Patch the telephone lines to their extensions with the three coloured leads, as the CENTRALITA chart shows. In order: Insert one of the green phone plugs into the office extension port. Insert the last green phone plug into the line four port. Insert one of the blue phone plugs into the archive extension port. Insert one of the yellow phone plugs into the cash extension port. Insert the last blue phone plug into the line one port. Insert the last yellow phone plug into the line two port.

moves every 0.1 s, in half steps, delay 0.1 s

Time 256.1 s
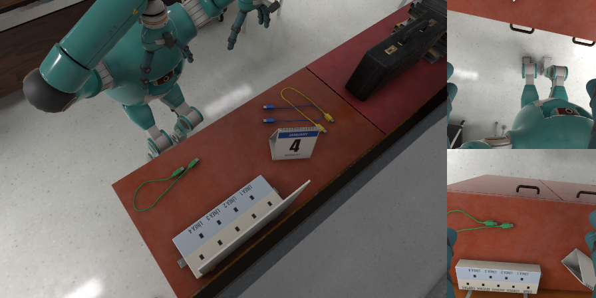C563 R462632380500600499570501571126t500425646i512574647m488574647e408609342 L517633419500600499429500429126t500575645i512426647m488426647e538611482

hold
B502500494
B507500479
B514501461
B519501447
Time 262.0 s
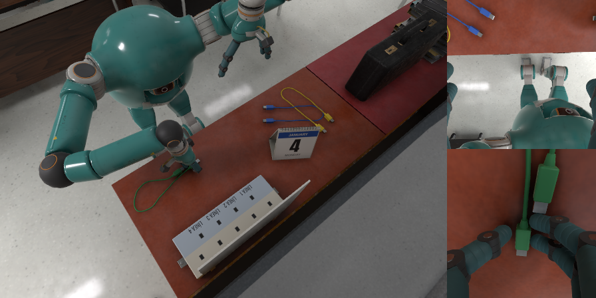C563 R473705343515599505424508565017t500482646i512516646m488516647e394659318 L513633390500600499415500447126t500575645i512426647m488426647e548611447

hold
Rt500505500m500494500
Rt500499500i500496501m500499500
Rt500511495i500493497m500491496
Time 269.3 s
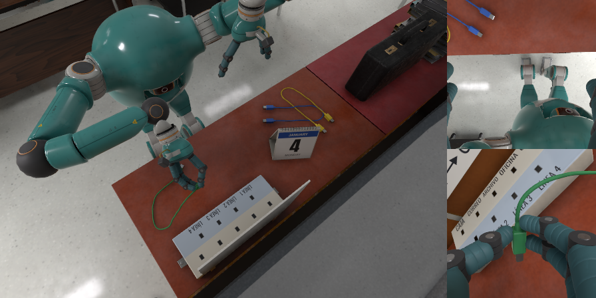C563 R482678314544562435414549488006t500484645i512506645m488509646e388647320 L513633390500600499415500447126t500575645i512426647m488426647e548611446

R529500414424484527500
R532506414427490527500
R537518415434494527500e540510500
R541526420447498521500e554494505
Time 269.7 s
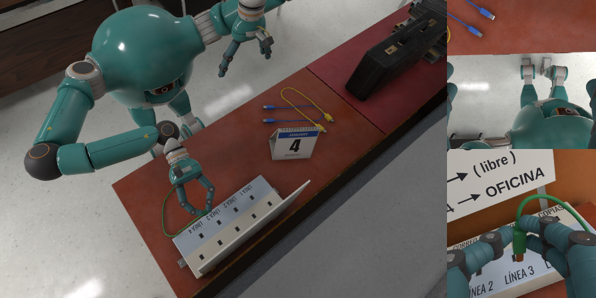C563 R489678293545524414411512457006t500485645i512506645m488509646e394650319 L513633390500600499415500447126t500575645i512426647m488426647e547611446

R534526436469500511500e545488506
R526524456489500505500
R515516476
Rt500523489i500485493m500481491
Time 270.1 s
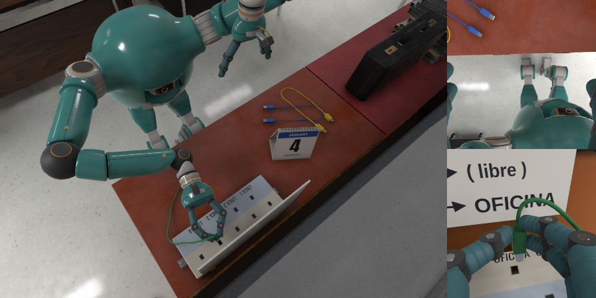C563 R496683281544511411410496456006t500485645i512506645m488509646e401650320 L513633390500600499415500447126t500575645i512426647m488426647e547611446

Rt500520491i500488494m500484493
hold
R500500500
R504510502500498500500
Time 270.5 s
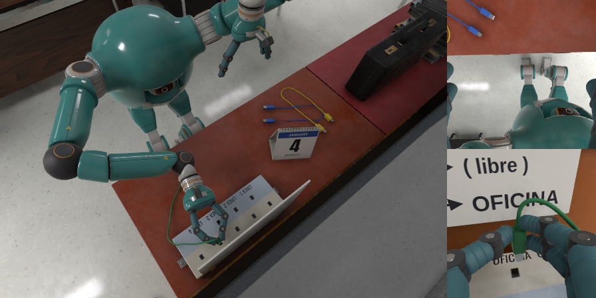C563 R496683281544511411411496455006t500484645i512506645m488509646e401650320 L513633390500600499415500447126t500575645i512426647m488426647e548611447

R508522504498498501500
R508528504
R504526502498500501500
R503520501
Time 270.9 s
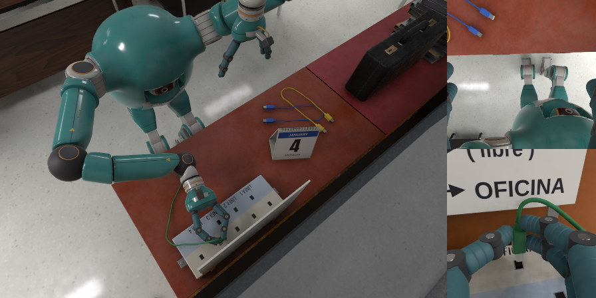C563 R497688282545510411411495455006t500484645i512506645m488509646e403653320 L513633390500600499415500447126t500575645i512426647m488426647e548611446

R502518499
R500516500
R500514500
Rt500523489i500485493m500481491
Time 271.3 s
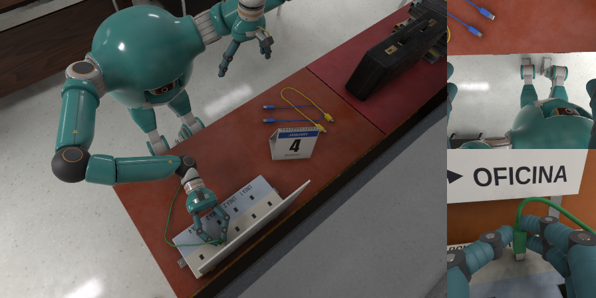C563 R497691282545510411411495455006t500485645i512506645m488510646e404655320 L513633390500600499415500447126t500575645i512426647m488426647e547611446

Rt500526486i500483491m500479489
Rt500528484i500481490m500477488
hold
R500506500
R500510500
R500516500
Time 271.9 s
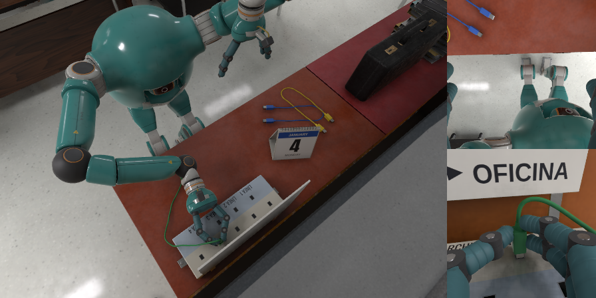C563 R498691282545510411411495455006t500485644i512506645m488510646e404655320 L513633390500600499415500447126t500575645i512426647m488426647e548611446

R499520498
R499524498
R500524500
R500522500
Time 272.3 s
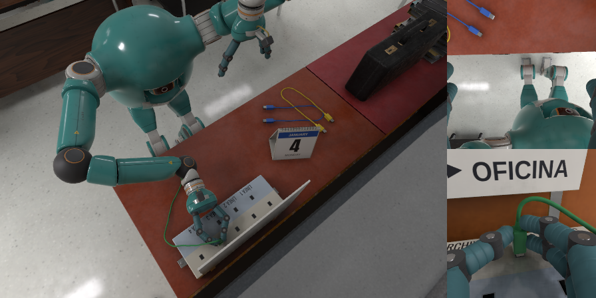C563 R497692282545509411411496455006t500485644i512506645m488510646e404656320 L513633390500600499415500447126t500575645i512426647m488426647e548611447

hold
R501518497
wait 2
R499510498t500525487i500484492m500479490
R499502498t500514494i500495497m500491495
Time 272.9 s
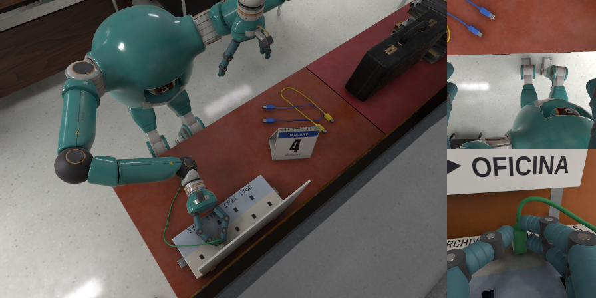C563 R498693282545509411411496455006t500485644i512506645m488510646e404656320 L513633390500600499415500447126t500575645i512426647m488426647e548611447

Rt500500499i500508500m500504499
R499502498t500495501i500513501m500509500
R499502498t500494501i500513502m500509500
Ri500508502m500507501
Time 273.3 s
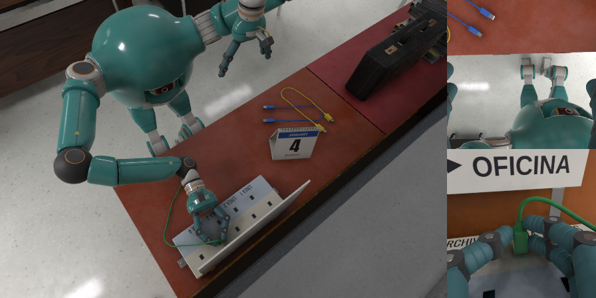C563 R498693282545510411411495454013t500483645i512512645m488514646e404656320 L513633390500600499415500447126t500575645i512426647m488426647e548611447

Ri500503501m500503501
Rt500500501m500500501
R499498503t500501500i500499500m500499500
R491490518t500501500
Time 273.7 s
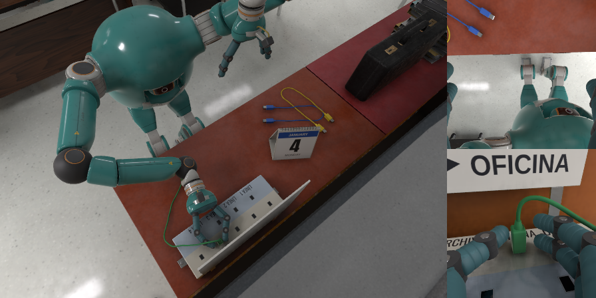C563 R497693282545510411411495455023t500479646i512519647m488519647e404656320 L513633390500600499415500447126t500575645i512426647m488426647e547611446

R480480535503500501500
R471464553512500499500
R467452563524502496500
R469456559543504496500
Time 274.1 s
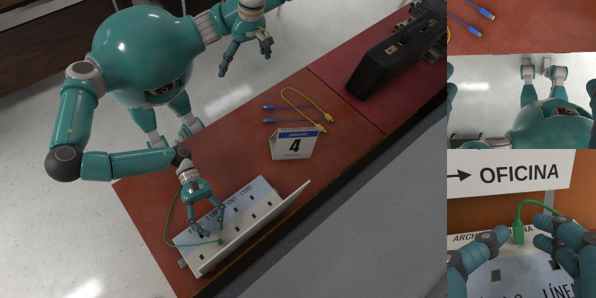C563 R492686292545518412411500455022t500480646i512519647m488519647e399650320 L513633390500600499415500447126t500575645i512426647m488426647e547611446

R474464551560506496500
R473474547565508497500e462448511
R472480548564510498500t500501500e469458511
R470486549564512503500t500506498i500495499m500495499
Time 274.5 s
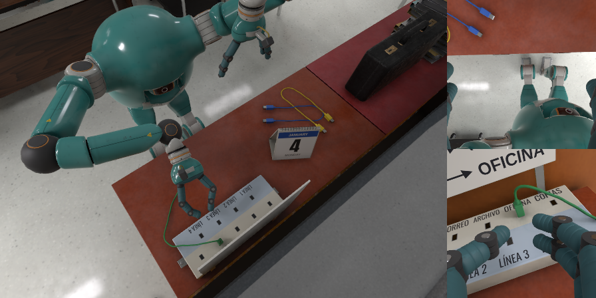C563 R486681301541549423409518463022t500480646i512519647m488519647e393642321 L513633390500600499415500447126t500575645i512426647m488426647e548611446

R468490545562514507500t500503500i500497500m500497500
R467492544560514511500t500507497i500494498m500494498
R468494545559512513500t500499500i500500501m500501500
R468496545559510516500t500499501i500501501m500501501
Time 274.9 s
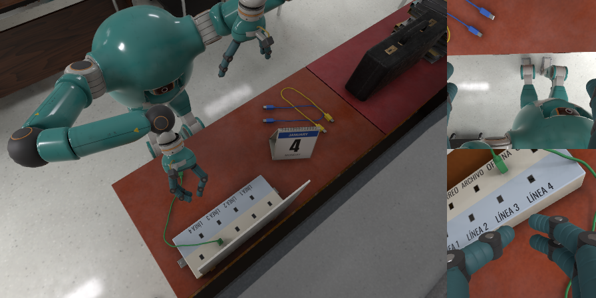C563 R479680311531580449405525482012t500485644i512514646m488515646e388637323 L513633390500600499415500447126t500575645i512426647m488426647e547611446

R468496545557510520500i500502501
R468498545555508521500t500499501
R467498544553506522500e508496502
R465500545552504523500e512510497
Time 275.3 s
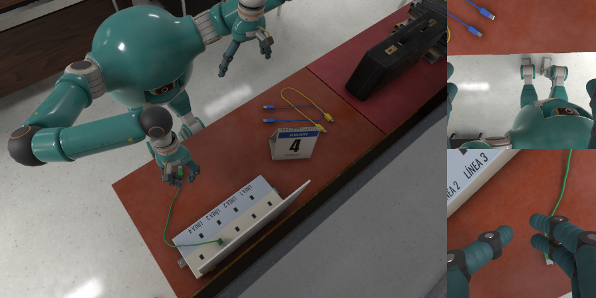C563 R470679323513599488401512498016t500483645i512516647m488517647e389636323 L513633390500600499415500447126t500575645i512426647m488426647e547611446

R464498548549502523500
R466502547534502516500
R469502540516500509500
R481502525505500504500
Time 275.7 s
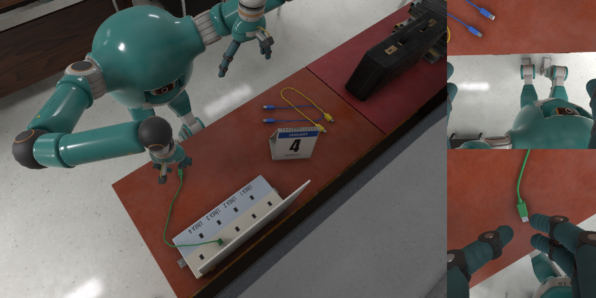C563 R463679333501599513400500501016t500483645i512516647m488517647e389638322 L513633390500600499415500447126t500575645i512426647m488426647e547611446

R492500510
hold
hold
R504518507500494500500
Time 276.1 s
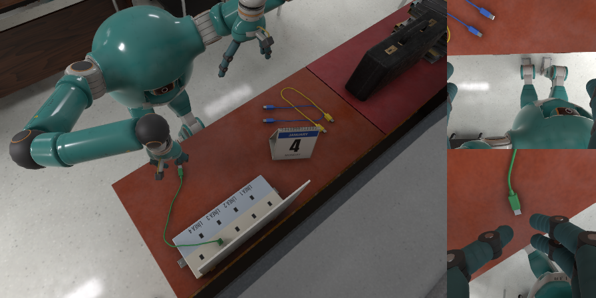C563 R462679334500599514400500501016t500483645i512516647m488517647e388639322 L513633390500600499415500447126t500575645i512426647m488426647e547611446

R509538513500486500500
R512554518500476500500e522550486
R513562520500472500500e535602477 Le501500502
R509560518500478500500e536606481
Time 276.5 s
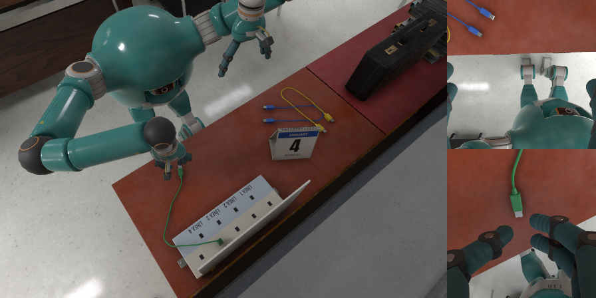C563 R464689338498599514401500486016t500483645i512516647m488517647e393650319 L513633390500600499415500447126t500575645i512426647m488426647e547611446

R505550511500488500500e518574491
R504528507
hold
hold
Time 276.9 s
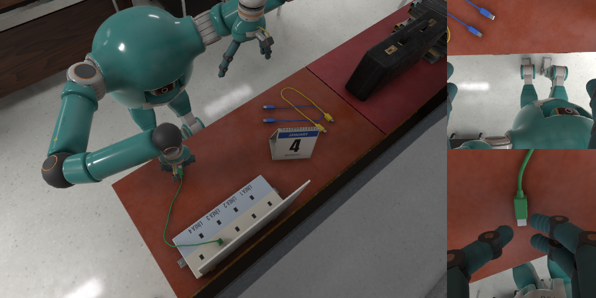C563 R465696339497599513402500481016t500483645i512516647m488517647e395660318 L513633390500600499415500447126t500575645i512426647m488426647e547611446

hold
R491512487502508492500
R485524477502516482500
R485528477503520476500
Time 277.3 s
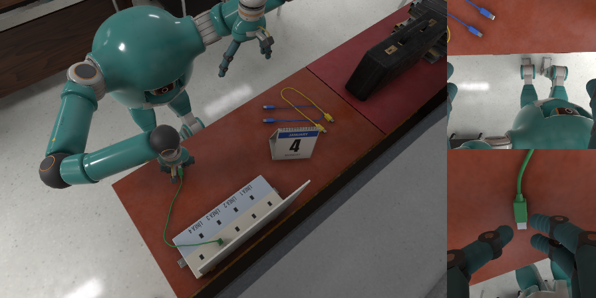C563 R464698338502599514401504484016t500483645i512516647m488516647e393660318 L513633390500600499415500447126t500575645i512426647m488426647e547611446

R489526483502518477500
R494526492503510486500
R499526498
R506518501
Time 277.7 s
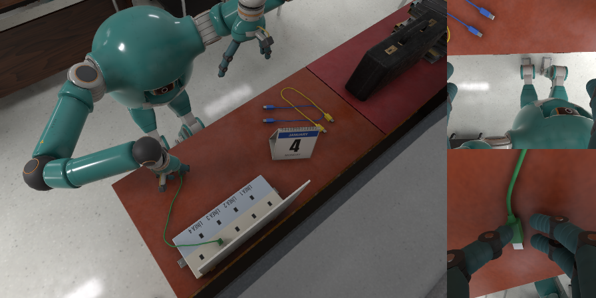C563 R462704335517597516402518494016t500484645i512516647m488516647e380666318 L513633390500600499415500447126t500575645i512426647m488426647e547611446

R510510501
R513510501499500506500t500498501
R513510501499500510500t500496502
R510512501501500512500
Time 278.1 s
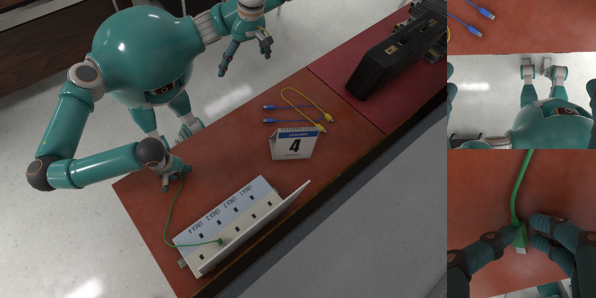C563 R465704335514598515401515494014t500485644i512516647m488516647e384666318 L513633390500600499415500447126t500575645i512426647m488426647e547611446

R507512500501500512500t500495502
R504512499499500513500
R504508499498500511500i500495500m500495500
Rt500501500m500494500
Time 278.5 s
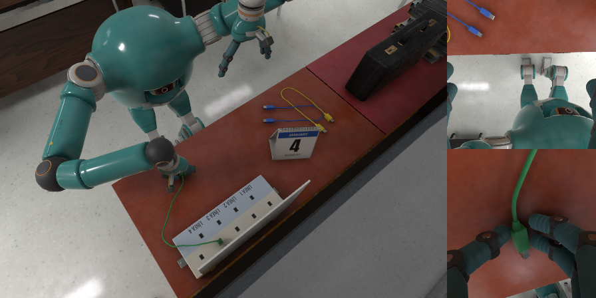C563 R466705335507599514400508494018t500480646i512515646m488516647e389665318 L513633390500600499415500447126t500575645i512426647m488426647e547611446

R503506498m500494499
R502506499501500502500i500496500m500493499
Rt500501499i500496500m500494499
Rm500499500
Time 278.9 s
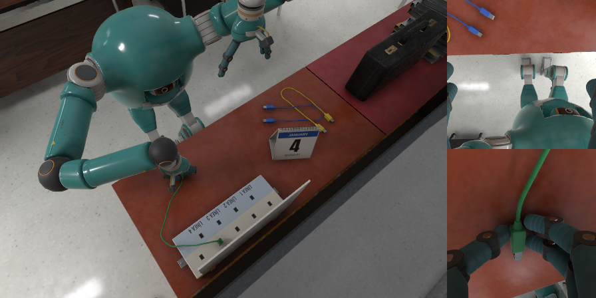C563 R466705335506599514400507495012t500481646i512510646m488510647e390665318 L513633390500600499415500447126t500575645i512426647m488426647e547611446

Ri500497501m500501500
Ri500497501
Ri500497501
Rt500511496i500495497m500490496
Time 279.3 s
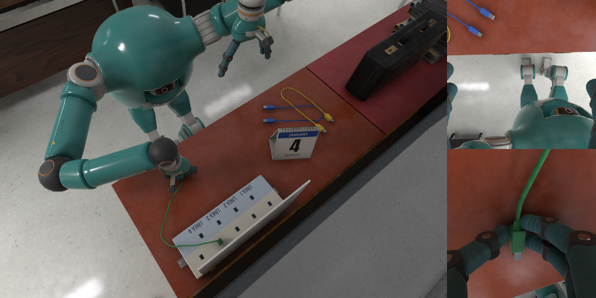C563 R466705335506599514400507495011t500481646i512507646m488511647e390665318 L513633390500600499415500447126t500575645i512426647m488426647e547611446

Rt500522490i500487493m500482492
Rt500530484i500480488m500476487
Rm500477488
Ri500481490
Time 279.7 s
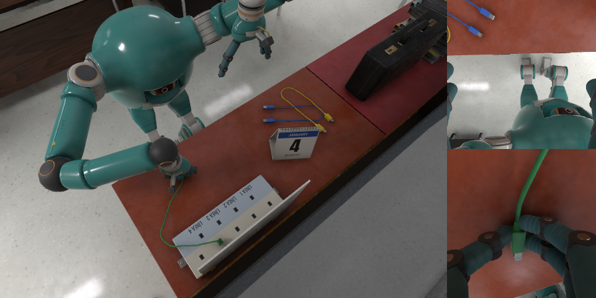C563 R466706335506599514400507495006t500484644i512506645m488508646e390666318 L513633390500600499415500447126t500575645i512426647m488426647e547611446

hold
hold
R502480499500500500500
R501456497497500499500
R502436492483500492500t500525487i500482491m500479489
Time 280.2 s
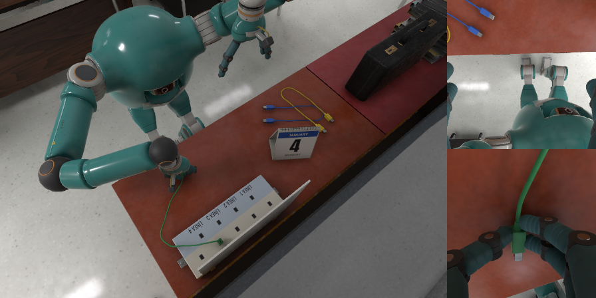C563 R466703335506599514400507495006t500484644i512506645m488508646e390665318 L513633390500600499415500447126t500575645i512426647m488426647e547611446

R502430484468500485500t500520491i500487494m500483492
R503432476456500481500t500519491e482450505
R506442470451498480500
R509454463448496479500
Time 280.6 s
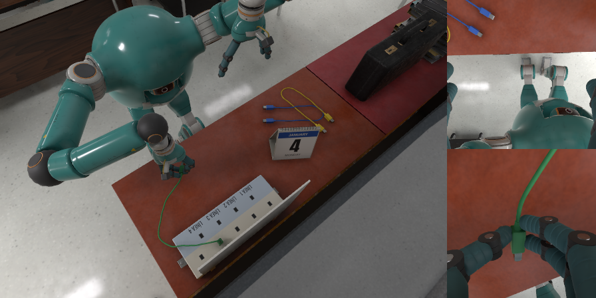C563 R467687329519597485402518490007t500484644i512506645m488508646e387654319 L513633390500600499415500447126t500575645i512426647m488426647e547611447

R509462456446494481500
R510468450446494483500
R511476447445492486500
R513484443445490489500
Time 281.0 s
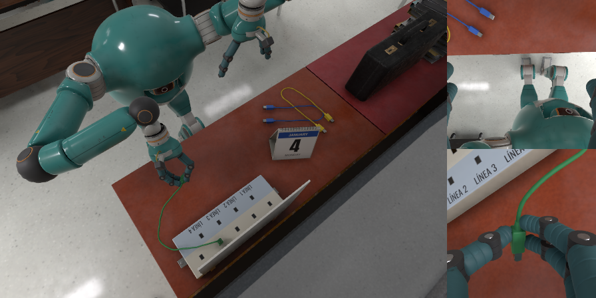C563 R470680318533580450406524476007t500484644i512506645m488508646e384652319 L513633390500600499415500447126t500575645i512426647m488426647e548611447

R513488441441490491500
R515494440439490495500e485494503
R517498438438490498500t500521490i500486493m500482492e488488503
R521502438438492500500t500524488i500483491m500480490e499482503
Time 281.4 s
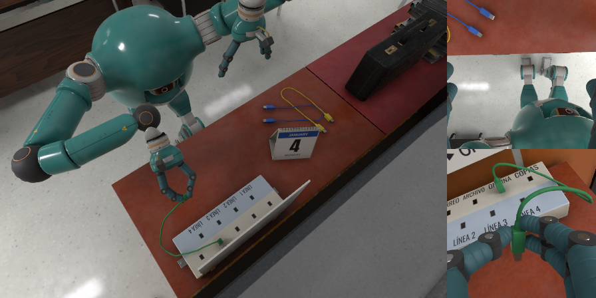C563 R474678305541551424409515460007t500484644i512506645m488508646e381652319 L513633390500600499415500447126t500575645i512426647m488426647e547611446

R524510438437494503500t500526486i500481490m500478488e514488500
R530520437441496505500t500527486m500477488e532496498
R533526437450498507500e541500497
R529528447469498504500t500527485e540498500
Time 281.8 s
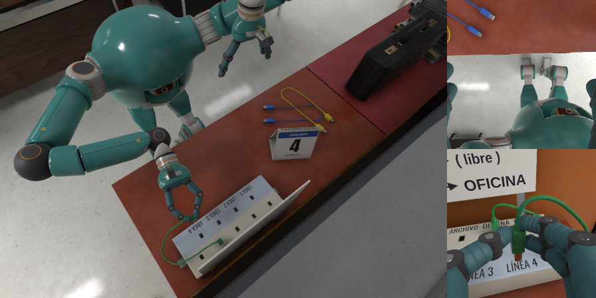C563 R480681291543517411411493455006t500484644i512506645m488508646e387650319 L513633390500600499415500447126t500575645i512426647m488426647e547611446

R525526462e530492502
R513514479497500499500
Rt500522489i500484492m500481491
Rt500519492i500487494m500483493
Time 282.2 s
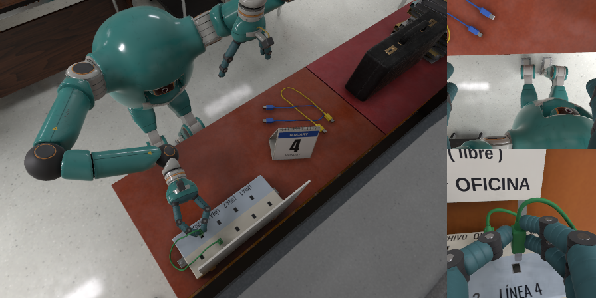C563 R484684286544512411411491455006t500484644i512506645m488508646e391649320 L513633390500600499415500447126t500575645i512426647m488426647e547612446

R500500500t500519491m500483492
R500504500
R501516502500502500500
R502528503497502499500
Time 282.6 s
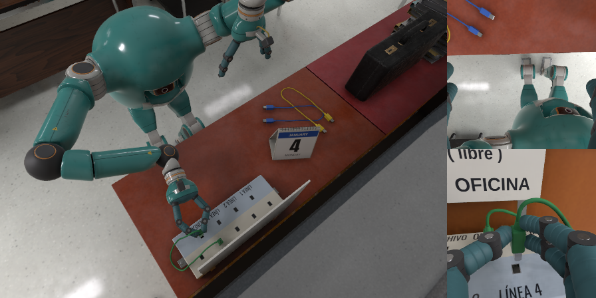C563 R483685286543512411411491455007t500484644i512506645m488508647e391649319 L513633390500600499415500447126t500575645i512426647m488426647e547612446

R502528503497502499500
R500520500
R500516500
R500514500
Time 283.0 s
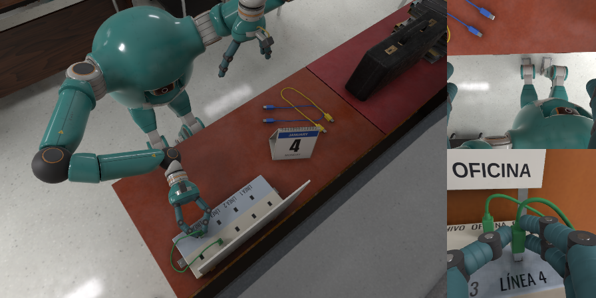C563 R484690286542511410410491457007t500484644i512506645m488508647e393653319 L513633390500600499415500447126t500575645i512426647m488426647e547612446

hold
Rt500522489i500485492m500481490
R500506500t500525487i500482491m500479489
Rt500528485i500480489m500477487
R500508500
R500512500m500477488
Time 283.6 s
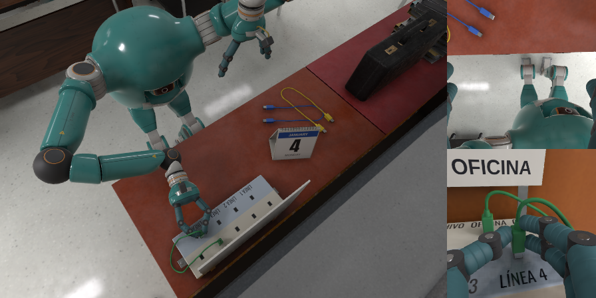C563 R484691286542511410410491457006t500484644i512506645m488508646e394654319 L513633390500600499415500447126t500575645i512426647m488426647e547612446

R500518500
R500518500
R500520500
R500522500
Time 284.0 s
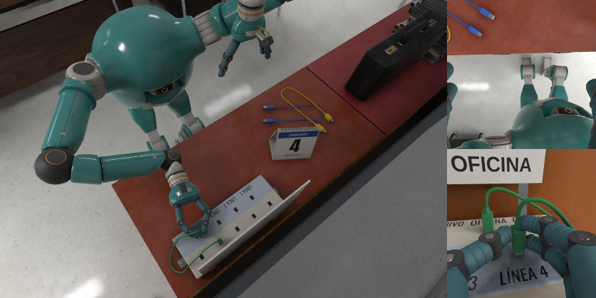C563 R484692287542510410410491457006t500484644i512506645m488508646e394654319 L513633390500600499415500447126t500575645i512426647m488426647e547612446

R499522498
R499522498
hold
hold
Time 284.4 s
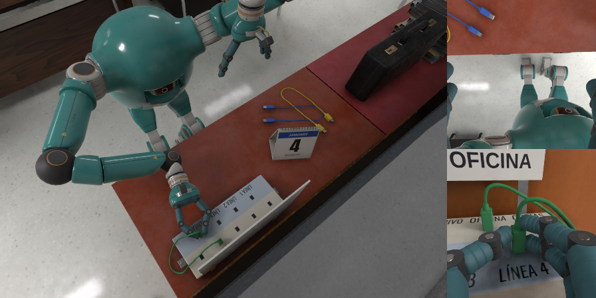C563 R484693286542510410410491457006t500484644i512506645m488508646e394655319 L513633390500600499415500447126t500575645i512426647m488426647e547612446

R500508500t500525487i500483491m500480489
R500504500t500514494i500495497m500492495
R500502500t500501499i500508500m500505499
Rt500496501i500513501m500510500
Rt500495501i500513501m500510500
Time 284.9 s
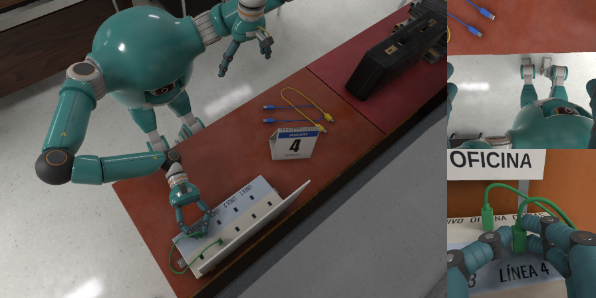C563 R484693286543511410410491456010t500484644i512510645m488512646e394655319 L513633390500600499415500447126t500575645i512426647m488426647e547612446

Rt500495502i500508502m500507501
Rt500498501i500503501m500503501
hold
Ri500499500m500499500 Lt500499500i500501500m500501500
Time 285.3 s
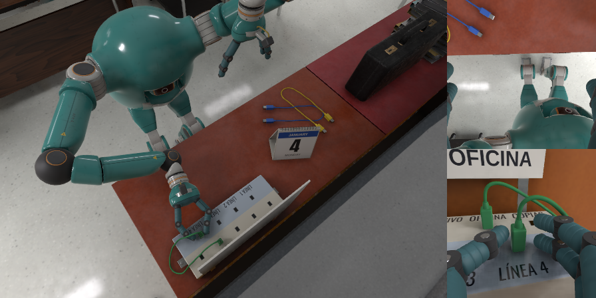C563 R484693286542511410410491457024t500479646i512520647m488520647e394655319 L513633390500600499415500447126t500575645i512426647m488426647e547612446

R493494512 L505510504500498500500t500491500i500509500m500509500
R484484530 L513522508500496500500t500488500i500512500m500512500e521520506
R472466552502500496500 L524540515501488502500t500489500i500511500m500511500e532532515
R461448567505500489500 L535556520501476504500t500492500i500511500m500511500e539544529
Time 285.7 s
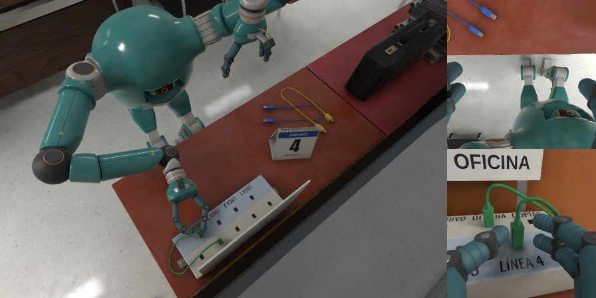C563 R480689292543511410410492456023t500479646i512519647m488519647e392652319 L516638391500600499418499443109t500564646i512438647m488438647e551615448

R437446542513500479500 L543570524501464504500t500493500i500511500m500511500e542554542
R406450493522500464500 L548580528502456506500t500494500i500511500m500511500e539554556
R385460454524500460500 L549588530503450508500t500494500i500511500m500511500e533550567
R381468440519500468500 L550590532504448507500t500494500i500511500m500511500
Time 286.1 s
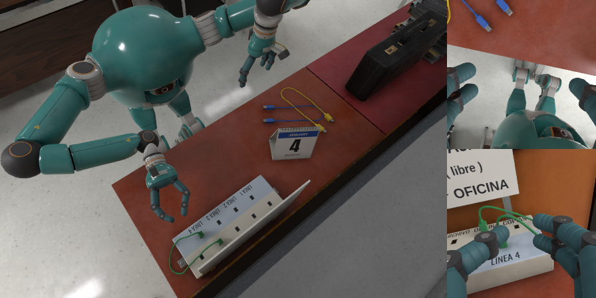C563 R465680295545514412411513457023t500479646i512519647m488519647e377648321 L524652396496600499435497424090t500556646i512449647m488449647e557624456

R383472436511500481500 L552590531504448507500t500493500i500511500m500511500
R385472435502500496500 L550592529504450507500t500492500i500511500m500511500
R385474432492500513500 L548594528504450507500t500491500i500512500m500512500
R385476432483500525500 L544594526506450506500t500491500i500512500m500512500
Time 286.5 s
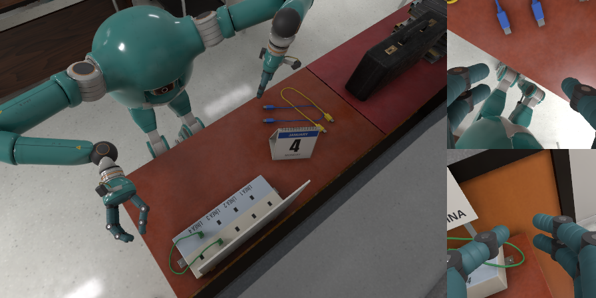C563 R441674281546515413413525458023t500479646i512519647m488519647e344647334 L535672403490600500469497405069t500548646i512462647m488462647e562634470

R390480436479500533500 L537590523506456506500t500491500i500512500m500512500
R401482441477500537500 L529582519505466504500t500490500i500506500m500506500
R420484452482500531500 L521566513504478502500t500488500i500506500m500506500
R441486465491500518500 L512552507t500488500
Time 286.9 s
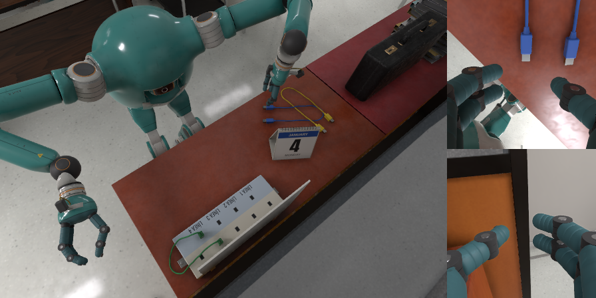C563 R419670267543511411410496456023t500479646i512519647m488519647e328647349 L542690407486599500498500400046t500537646i512474647m488474647e563641480

R464492478496502508500 L504532502t500496499i500504499m500504499
R486498490 Lt500487496i500511497m500511497
R498500497 L502502499t500496499i500503499m500503499
Lt500488497i500507498m500507498
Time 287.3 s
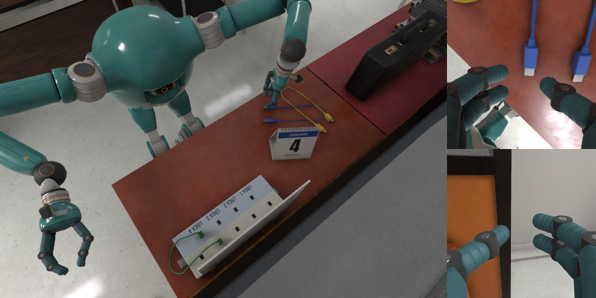C563 R412668263542511410410490457023t500479646i512519647m488519647e325646354 L543696408486599500500500400023t500523644i512482645m488482645e563643482

L500500500t500503501i500498501m500498501
L501498494499498498500t500498501i500502501m500502501
L504496488
L504496488i500502501m500502501
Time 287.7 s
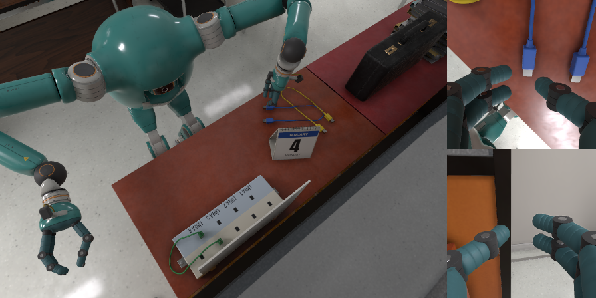C563 R412668263542511410410490457023t500479646i512519647m488519647e325646354 L544696406487599500501500400021t500521645i512483646m488483646e563643481

Lt500497501
Lt500498500i500502500m500502500
Lt500491497i500508497m500508497
Lt500498500i500499500m500499500
